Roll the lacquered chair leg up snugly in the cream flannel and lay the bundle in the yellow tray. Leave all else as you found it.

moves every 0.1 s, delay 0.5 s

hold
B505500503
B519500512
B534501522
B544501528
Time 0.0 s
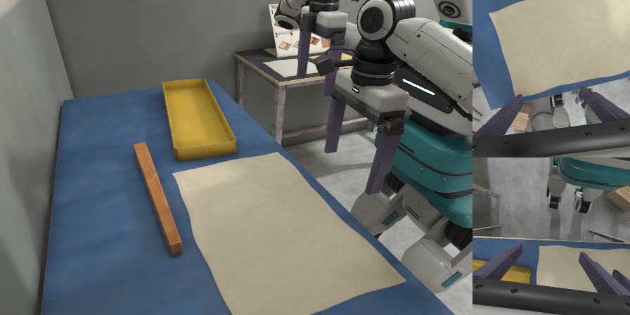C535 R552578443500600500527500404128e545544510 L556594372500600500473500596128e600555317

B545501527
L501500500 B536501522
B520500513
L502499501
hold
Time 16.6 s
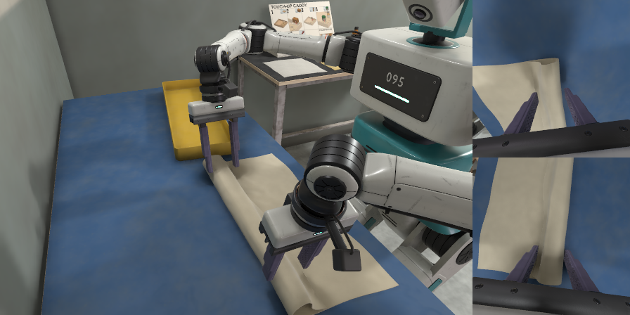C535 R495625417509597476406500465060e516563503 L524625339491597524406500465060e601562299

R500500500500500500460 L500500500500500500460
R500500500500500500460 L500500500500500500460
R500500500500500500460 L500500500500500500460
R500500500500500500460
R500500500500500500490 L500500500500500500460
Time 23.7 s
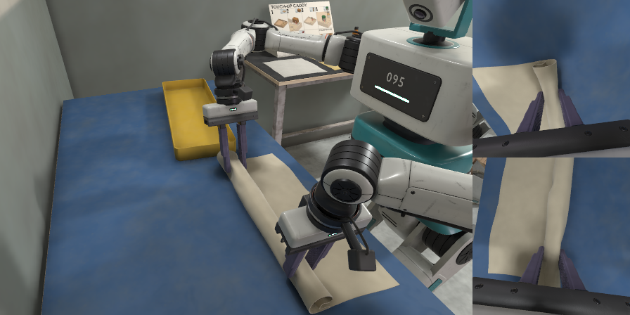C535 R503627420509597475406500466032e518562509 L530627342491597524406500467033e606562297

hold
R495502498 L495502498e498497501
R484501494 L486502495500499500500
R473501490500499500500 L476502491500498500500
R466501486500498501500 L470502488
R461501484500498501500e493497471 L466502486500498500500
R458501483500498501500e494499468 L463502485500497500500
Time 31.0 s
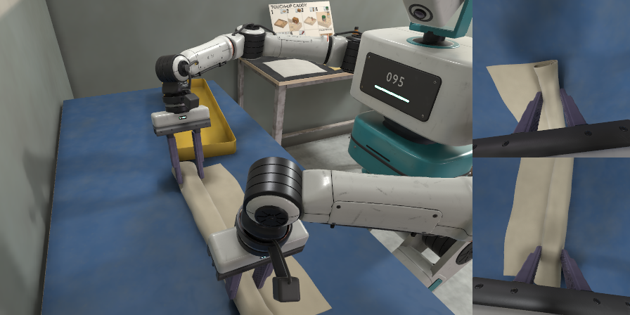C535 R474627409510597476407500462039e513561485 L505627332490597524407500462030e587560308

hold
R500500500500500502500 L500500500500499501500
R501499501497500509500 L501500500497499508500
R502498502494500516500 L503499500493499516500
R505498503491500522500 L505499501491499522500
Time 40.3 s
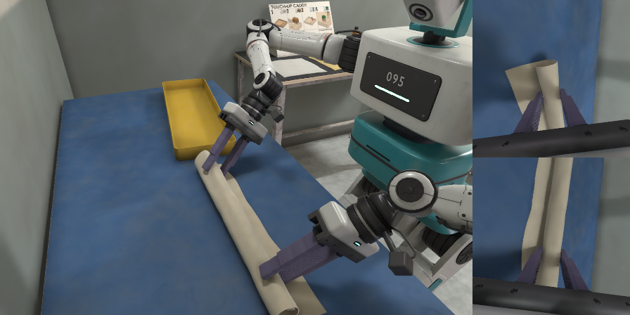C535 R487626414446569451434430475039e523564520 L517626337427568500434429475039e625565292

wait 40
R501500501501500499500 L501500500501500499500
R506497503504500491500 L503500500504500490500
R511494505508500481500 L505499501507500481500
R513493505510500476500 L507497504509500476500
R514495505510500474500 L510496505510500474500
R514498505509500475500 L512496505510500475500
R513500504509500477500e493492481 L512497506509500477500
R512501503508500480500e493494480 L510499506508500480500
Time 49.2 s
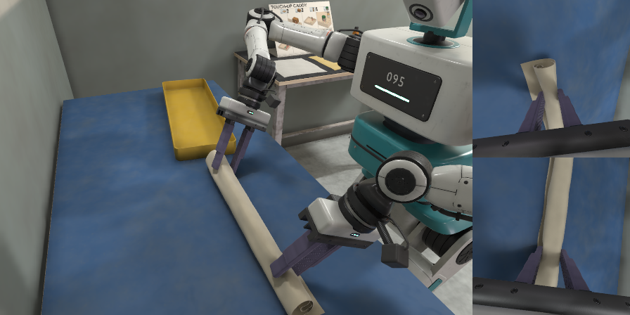C535 R495625417460582460420447471040e523556518 L523626339443582508420448471030e623561292

hold
R500500500500500500510 L500501499500500500510
R500500500500500500506 L500501499500500501506
hold
hold
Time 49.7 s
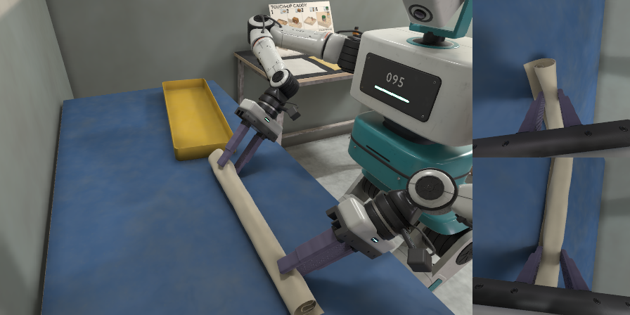C535 R497625417444568453434429476040e524561521 L524626340427568502434429475030e631566291

hold
hold
hold
hold
R501500500502500497500 L501500501501500496500
R504499502505500488500 L504499501504500487500
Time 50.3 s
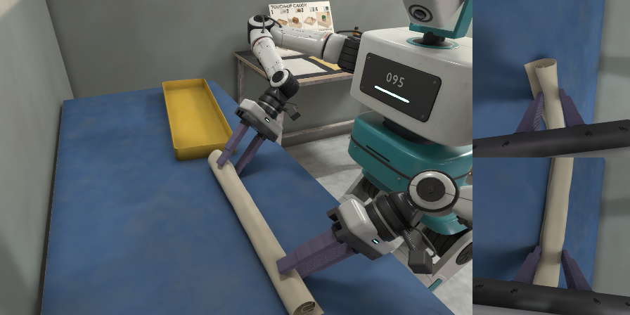C535 R497625417444568453434429476046e524561521 L524626339426568502434429475036e632566291

R508497504508500479500 L507498502507500479500e483479502
R511495504509500475500 L509497504509500475500e477477504
R513495504509500474500 L511497504509500474500e473481506
R515496505508500475500 L511499505509500475500e473487506
R515497505507500477500 L511500505508500477500e473490507
R513499504507500480500 L509501505507500481500
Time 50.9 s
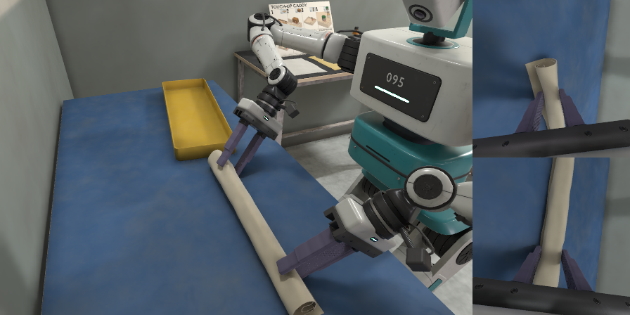C535 R497625418449574456428435474046e524558520 L525626339432574504428436473036e630564291

R510500502506500483500 L507500503506500484500
R507495501503500490500 L505496502504500490500
R503491501501500496500 L502491501
R501492501 L501492500
L500497500
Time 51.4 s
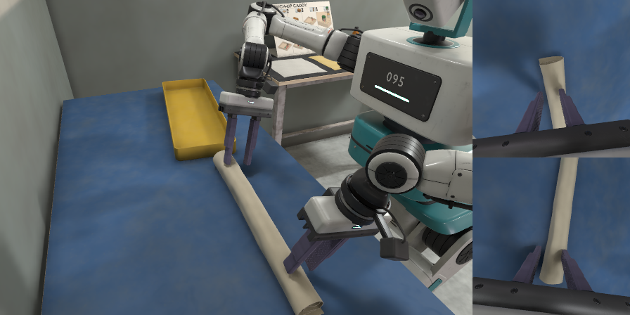C535 R504622420488594469408478467046e523551515 L531625341472594517408479467036e616555294

hold
hold
R501495489503500501520 L506489491499500501521
R503491476505501501500 L513479481498499503500
R506492466507501501500 L518474473499499504500
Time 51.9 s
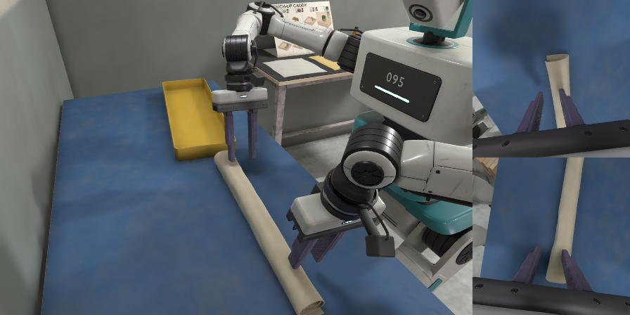C535 R507619421504596474406495466046e521550512 L533622342486596523406495466036e611554296

R506497462508501501500e492486446 L520475471499500504500
R505499458508501502500e496486440 L519476471498500504500
R506501457509501502500e501489437 L519478472498499504500
R507506457509501502500 L517481475498499503500
R506512459508501502500 L513485480499499502500
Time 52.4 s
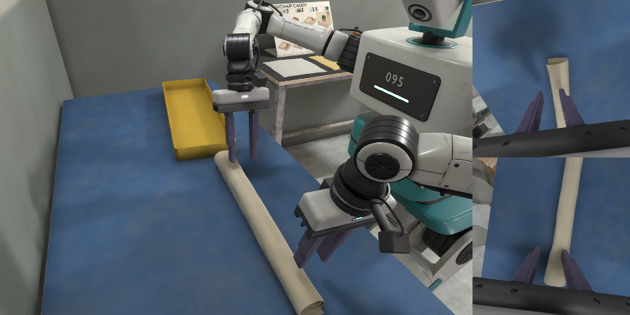C535 R508617416504597478406496466047e519548505 L535617338484596522406492465036e616553295

R504521471505500501500 L507492489
R502528484502500501500 L502498497500500500500
R500528494
R499523498500500500500
R500512500
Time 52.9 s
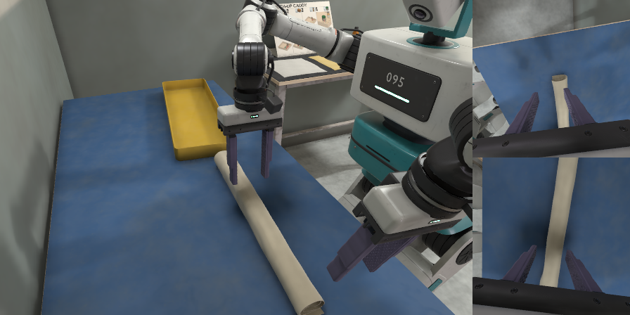C535 R511617393501600494405499468066e518542472 L545605323476595519408484465057e633555292

R500504500
hold
hold
R500500500500500500460
R500500500500500500460
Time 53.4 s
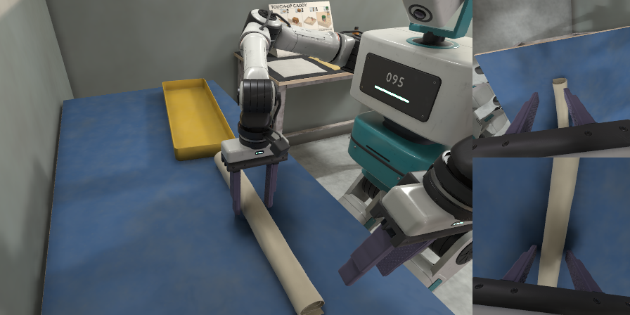C535 R512630385500600500405500468066e519549458 L547602320475595518408483465057e636555292

R500500500500500500460
hold
R500500500500500500460
R500501501500500500490
R500501500500500500490
R500500500500500500490
hold
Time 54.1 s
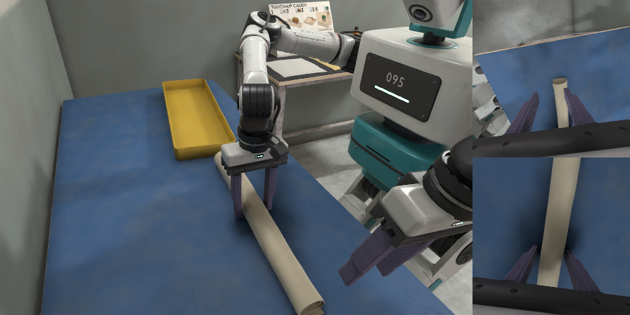C535 R512631385500600500405500468051e518549458 L547603320475595518408483464057e636555292

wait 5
R500487502
R499473503
R499460503
R498453506
R495452517
R491457531
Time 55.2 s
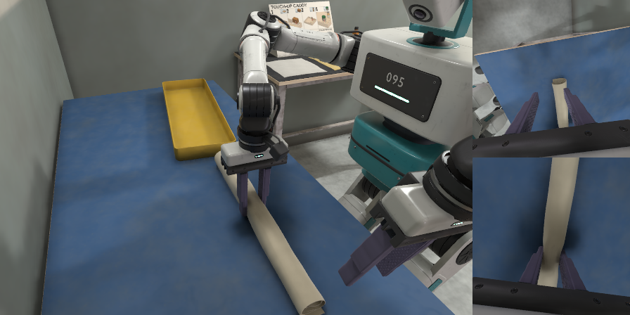C535 R512631385500600500405500468033e518549458 L547603320475595518408483464057e636555292

R487473546500501500500e499485544
R484490556500502500500e498492553
R483499561
R482499561501502500500
R482499561501502500500
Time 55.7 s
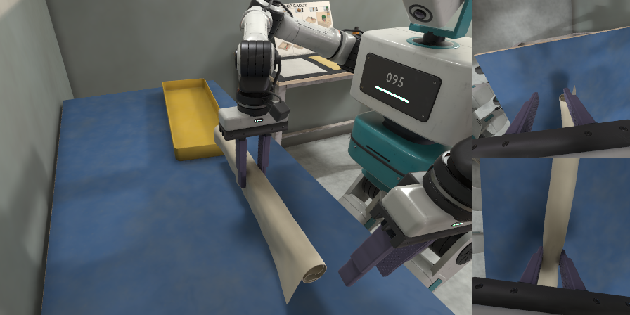C535 R511610389500600500405500468033e520540464 L547603320475595519408483464057e636555292

R483499560501502499500
R483500561e512508548
R482499560501502500500e515509546
R482499560e517512543
R482499561500502500500e519513540
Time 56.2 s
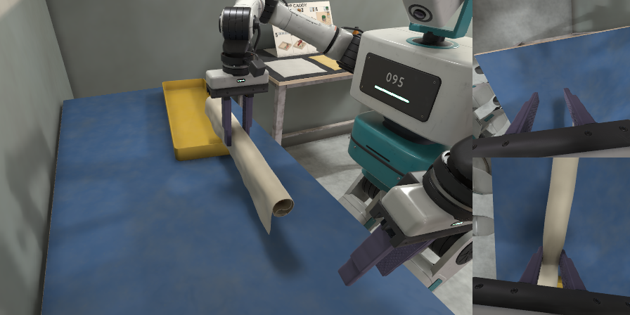C535 R502604419500600499404499470033e520537492 L547602320475595519408483464057e636555292

R483499561e519515536
R483499561501502500500e519514531
R482501560e518513526
R482502560e517513523
R483503560e516513520
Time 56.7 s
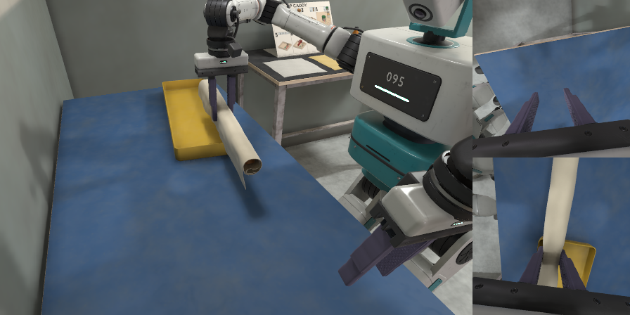C535 R493604452500600500404500473033e527543519 L547603320475595519408483464057e636555292

R483503558e514512516
R484503554e512509512
R486502548
R488502541
R491502532
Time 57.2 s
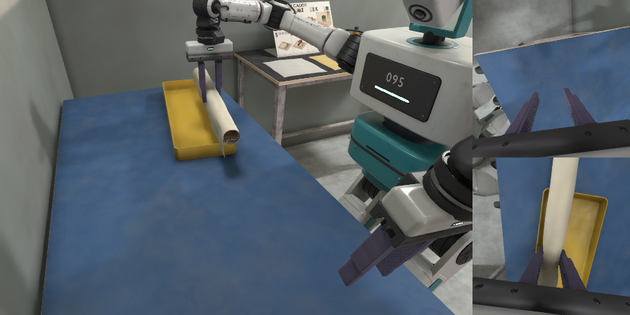C535 R483604485500600499403500476033e538551535 L547602320475595518408483464057e636555292

R495500518
hold
hold
R500499499
hold
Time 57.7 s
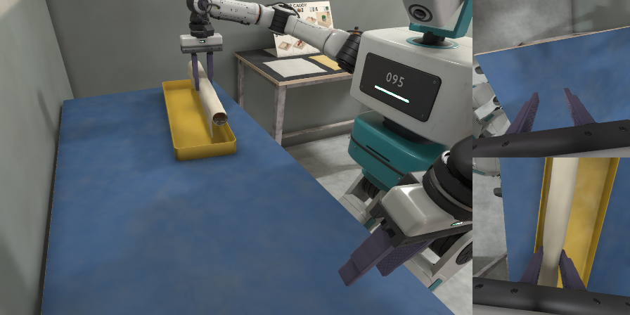C535 R476606513500600499403500476033e543556541 L547603320475595518408483464057e636555292

hold
hold
hold
hold
R500510499
R499521499
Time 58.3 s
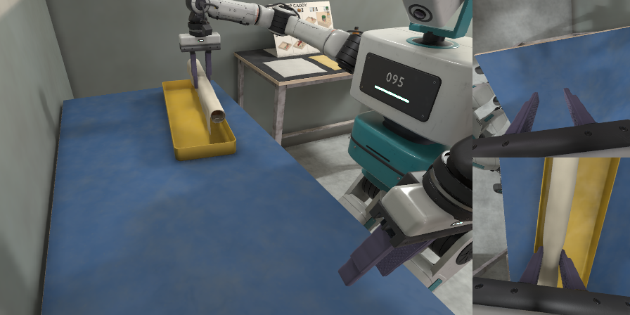C535 R474607518500600500403500476033e543557542 L547603320475595518408483464057e636555292

R496526499
R491525498
R485523496
R480520495
R478517494
R479514494
R481512495e487497485
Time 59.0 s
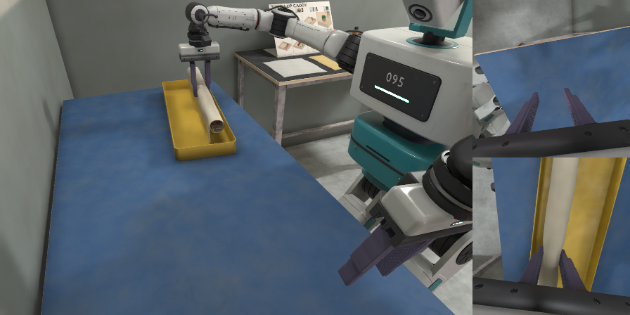C535 R473616518500600500403500476033e543559542 L547602320475595518408483464057e636555292

R482510496e488497485
R484507496
R488506496
R493503498
R498501500
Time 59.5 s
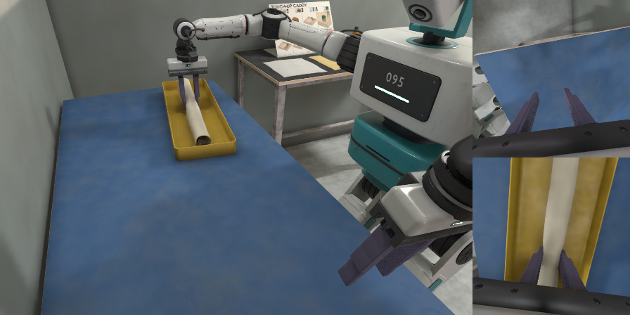C535 R462627515501600500403501476033e535559535 L547603320475595518408483464057e636555292

hold
L500500500
R500502500500500500517
hold
hold
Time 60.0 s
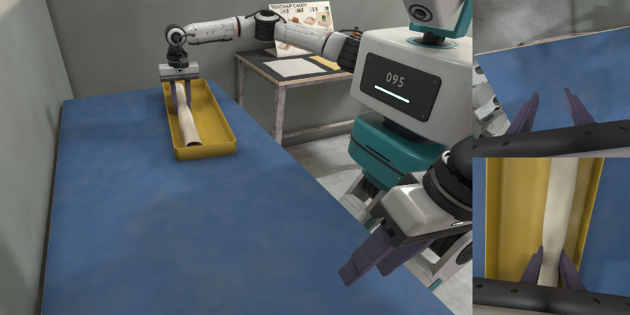C535 R456630513500600500403500476033e529558528 L547602320475595518408483464057e636555292

hold
hold
hold
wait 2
R500497500
R500485500
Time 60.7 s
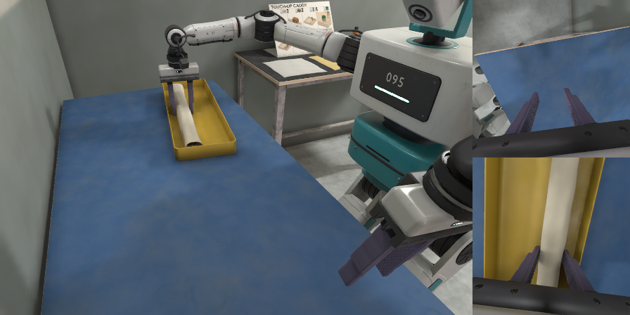C535 R456630513500600500403500476050e529558528 L547603320475595518408483464057e636555292

R500471500
R504460498
R509455496
R518456492
R525460488
R526466487
R523473489
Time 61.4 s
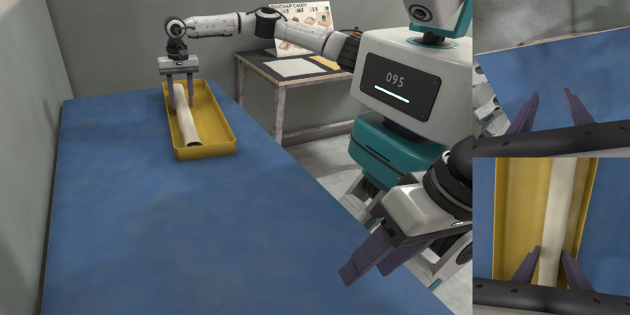C535 R456622513500600500403500476050e530556528 L547602320475595518408483464057e636555292

R514485493
hold
L500500500
hold
hold
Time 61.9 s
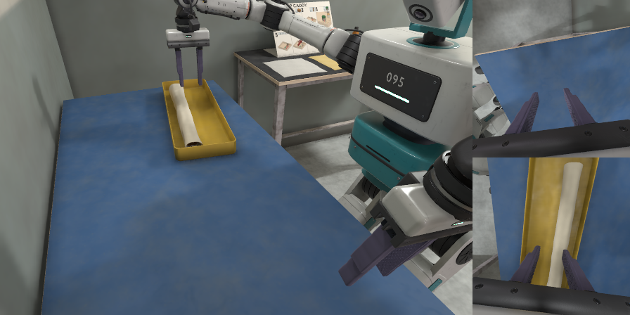C535 R467600508499600500403499476050e535551533 L547602320475595518408483464057e636555292

hold
hold
hold
hold
hold
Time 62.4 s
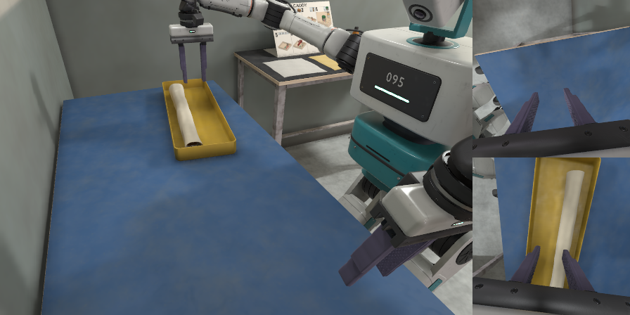C535 R469598507500600500403500476050e536550534 L547602320475595518408483464057e636555292

hold
hold
hold
hold
hold
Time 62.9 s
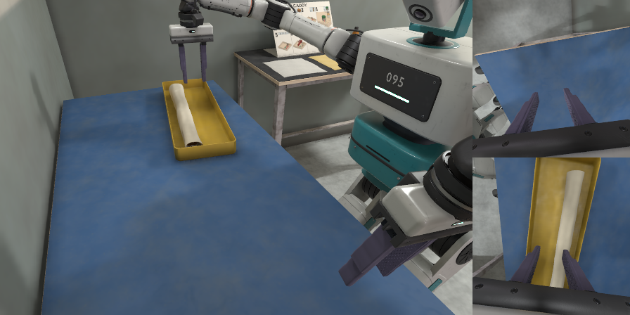C535 R469598507500600500403500476050e536550534 L547602320475595518408483464057e636555292

done
